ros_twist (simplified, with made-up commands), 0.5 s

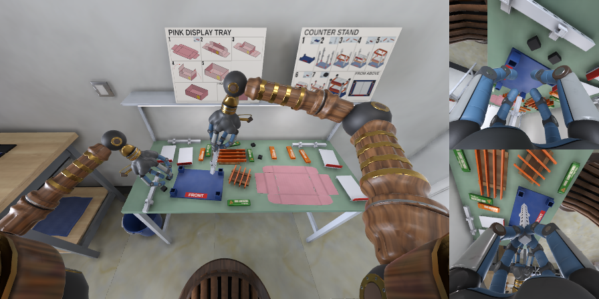R 622 28 279, -3 22 -98, -86 50 13, 14, tips 0 -13 178, 15 0 179, 0 21 178, -18 0 179. L 554 306 114, 0 -47 -88, 32 84 -44, 45, tips 0 33 179, 33 0 179, 0 -32 179, -33 0 179. Base. Head 0 46. Camera 117 2 765, 69 0 -72, 0 -100 0

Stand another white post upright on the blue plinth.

right_twist: {linear: {x: 0.043, y: -0.008, z: -0.008}, angular: {x: -0.38, y: -0.09, z: 0.87}}
right_gripper: {position: 0.000}
right_thumb: {thumb_x: 0.000, thumb_y: 0.000, thumb_z: 0.000}
right_index: {index_x: 0.000, index_y: 0.000, index_z: 0.000}
right_middle: {middle_x: 0.000, middle_y: 0.000, middle_z: 0.000}
right_ring: {ring_x: 0.000, ring_y: 0.000, ring_z: 0.000}
left_twist: {linear: {x: -0.010, y: 0.120, z: -0.072}, angular: {x: 0.29, y: -0.33, z: -0.75}}
left_gripper: {position: 0.045}
left_thumb: {thumb_x: 0.000, thumb_y: 0.000, thumb_z: 0.000}
left_index: {index_x: 0.000, index_y: 0.000, index_z: 0.000}
left_middle: {middle_x: 0.000, middle_y: 0.000, middle_z: 0.000}
left_ring: {ring_x: 0.000, ring_y: 0.000, ring_z: 0.000}
cmd_vel: {linear: {x: 0.000, y: 0.000}, angular: {z: 0.000}}
head: {pan: 0.00, tilt: 0.00}
